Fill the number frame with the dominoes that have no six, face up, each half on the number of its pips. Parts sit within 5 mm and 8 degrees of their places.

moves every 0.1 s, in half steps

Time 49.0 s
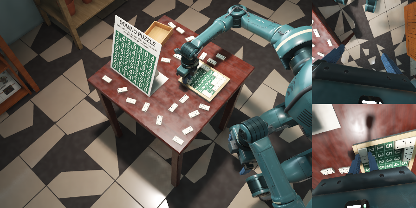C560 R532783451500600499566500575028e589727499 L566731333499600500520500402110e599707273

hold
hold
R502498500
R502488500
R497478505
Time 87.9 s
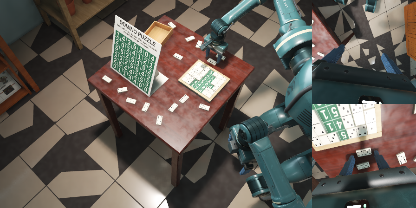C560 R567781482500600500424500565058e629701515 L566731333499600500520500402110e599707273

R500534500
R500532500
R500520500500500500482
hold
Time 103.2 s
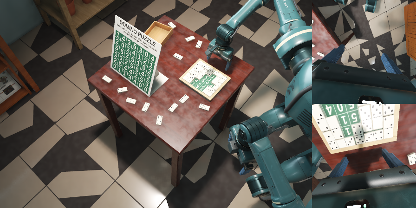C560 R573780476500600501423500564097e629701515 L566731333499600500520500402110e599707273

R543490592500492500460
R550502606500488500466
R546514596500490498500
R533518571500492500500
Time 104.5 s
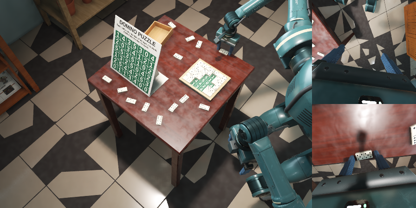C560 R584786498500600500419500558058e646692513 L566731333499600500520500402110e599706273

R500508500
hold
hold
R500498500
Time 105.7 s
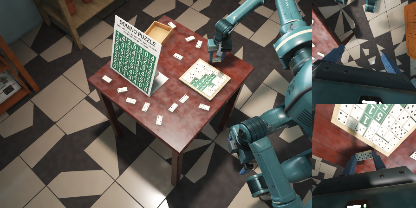C560 R569777475500600501401500485047e631701515 L566731333499600500520500402110e599707273

R434496395500404500500
R435502399500406500500
R445508416500422500500
R461514438500444502500e432534474
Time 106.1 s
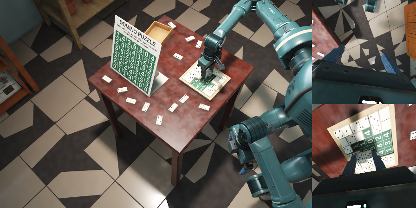C560 R556778456500600501428501431047e608714511 L566731333499600500520500402110e599707273

R480510469500470502500
hold
hold
hold
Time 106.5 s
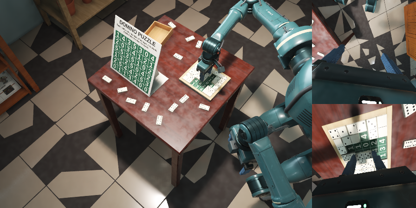C560 R554779454499600501434500425047e603716509 L566731333499600500520500402110e599707273

R500506498500500500500
R500512498
R500514498
R500514500
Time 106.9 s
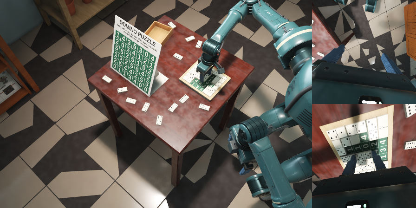C560 R554781453499600501434500425047e603717509 L566731333499600500520500402110e599707273

R501510504
R500504508
R498500508
R499500504500500500514
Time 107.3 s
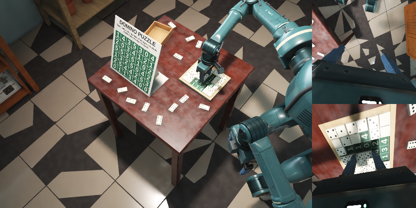C560 R554782454499600501434500425048e604716510 L566731333499600500520500402110e599707273

R500502502500500500511
hold
hold
R500498500
R500490500
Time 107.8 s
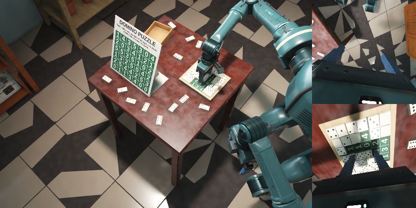C560 R554782455499600501434500425058e604716510 L566731333499600500520500402110e599707273

R501478496500498500500
R508474481500492500500
R517478463500484500476
R525486442500474500500
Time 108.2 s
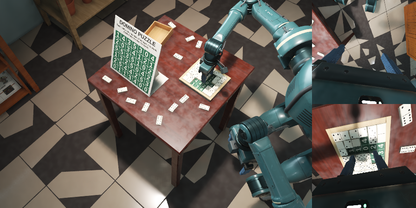C560 R557777449499600501440500420049e602716509 L566731333499600500520500402110e599707273

R530494433500470500500
R526502440500474500500
R520508457500482500500
R512508476500490500500
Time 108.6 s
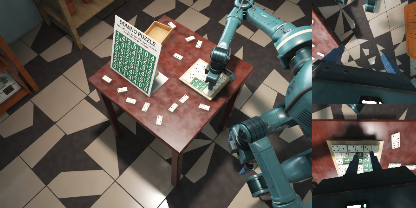C560 R562778438499600501455500411034e596720505 L566731333499600500520500402110e599707273

hold
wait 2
B501501500
B504505500
B508510500
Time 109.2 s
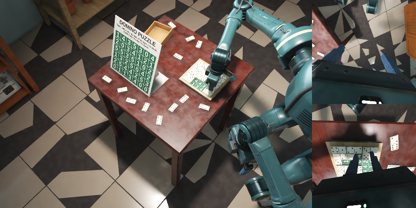C560 R561778437499600501455500411034e595721504 L566731333499600500520500402110e599707272

B512516500
B515521500
B518526500
B522529499
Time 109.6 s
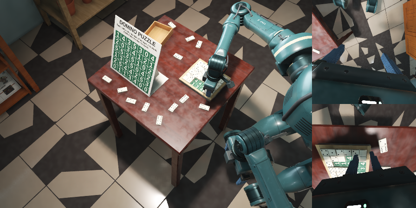C560 R557778428499600501455500411034e590721494 L562731323499600500520500402110e595707263

B524532499
B526535500
B527537500
B528537500
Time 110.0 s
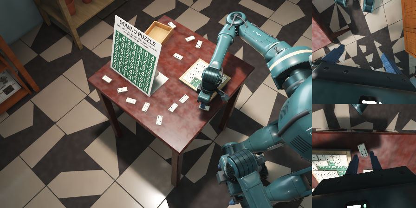C560 R549778412499600501455500411034e583721478 L554731307499600500519500402110e587707247

B528537499
B527537499
B526535499
B524533500
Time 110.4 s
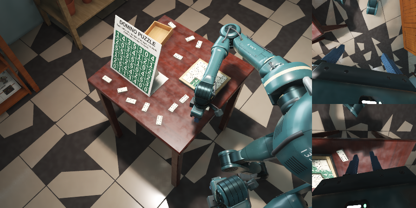C560 R541778394499600501455500411034e575721461 L545731290499600500519500402110e578707229

B522529500
B519525500
B515521500
B512516500
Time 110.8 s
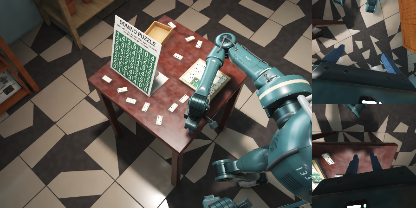C560 R535778382499600501455500411034e569721449 L539731277499600500519500402110e572707217

B508511500
hold
hold
hold
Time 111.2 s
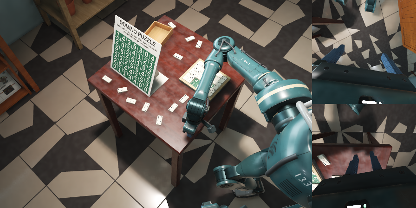C560 R534778379499600501455500411034e567721445 L538731274499600500519500402110e571707214

hold
hold
hold
B503502496
B509506490
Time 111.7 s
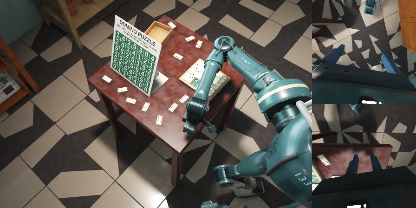C560 R534778379499600501454500411034e567721446 L537731274499600500519500402110e570707214

B515510482
B521514476
B526518470
B530521464
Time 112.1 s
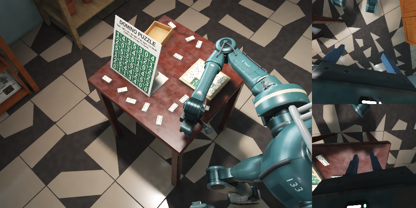C560 R531778379499600501450500414034e568721443 L529731274499600500514500401110e556707211

B535523458
B540526453
B544528449
B548531445
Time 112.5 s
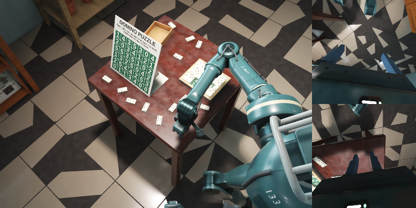C560 R524778378499600501438500422034e570721436 L507731275499600500499500400110e527707209

B551532441
B553534438
B555534436
B557535435
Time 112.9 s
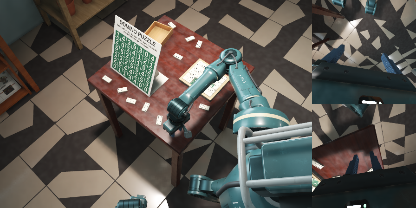C560 R515778378499600501425500434034e571721428 L480731280499600500481500402110e488707211

B558536433
B558537432
B557536433
B557535435
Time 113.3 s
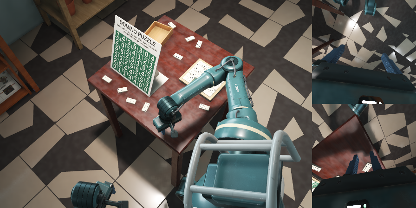C560 R506778381500600501413500450034e571721418 L452731291499600500462500407110e446707222

B556535436
B553534438
B550532441
B548530445
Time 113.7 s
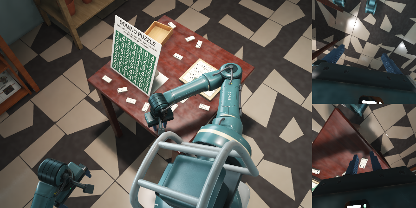C560 R498778385500600501406500467034e568721410 L429731306499600500446500416110e411707240

B544528449
B540526453
B535523458
B530520464
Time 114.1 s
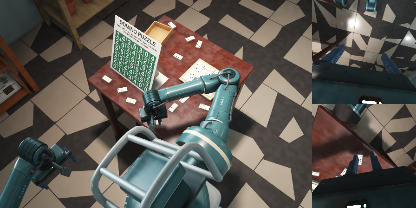C560 R492778389500600501402500481034e566721403 L413731321499600500435500424110e386707258

B525517471
B519514477
B514510483
B509506489
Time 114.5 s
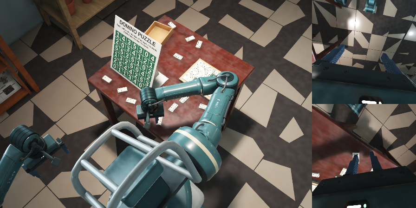C560 R490778391500600501401500488034e564721400 L405731329499600500429500429110e374707268

hold
hold
hold
hold
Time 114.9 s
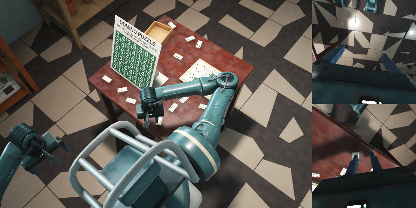C560 R490778391500600501401500489034e564721400 L405731330499600500429500430110e373707269

hold
B501501499
B506504492
B515510481
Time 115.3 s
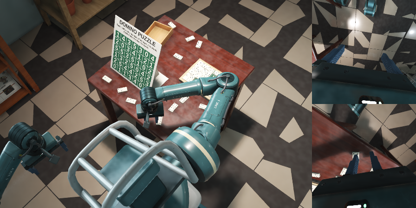C560 R490778392500600502401500490034e564721400 L404731332499600501428500431110e372707270

B526517467
B536523456
B544527446
B549530439
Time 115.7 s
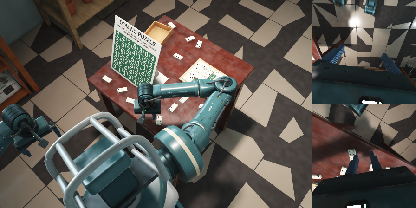C560 R487778396500600501400500504034e561721395 L393731349499600501419500441110e355707289

B552531436
B553531435
B552530436
B548529441
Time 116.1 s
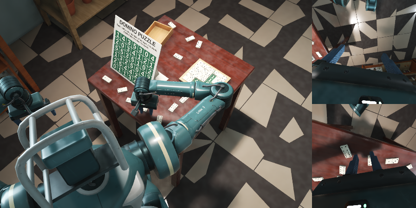C560 R484778404501600501403500522034e557721388 L383731375499600501409500457110e335707324

B542526448
B533521459
B523514470
B513508483
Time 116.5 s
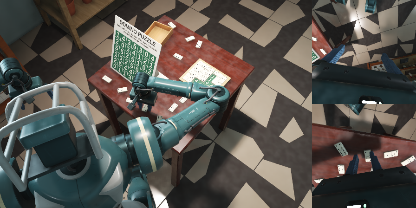C560 R483778409501600501406500533034e553721385 L379731391500600500405500468110e324707349

hold
hold
hold
hold
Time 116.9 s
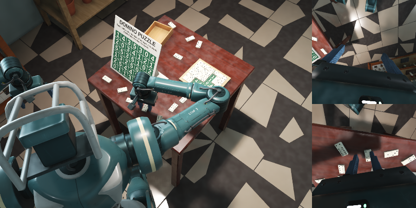C560 R483778409501600501406500533034e553721384 L380731391500600501405500468110e324707351

hold
R498496516500504500500
R496492534500506502500
R493500539500506502500
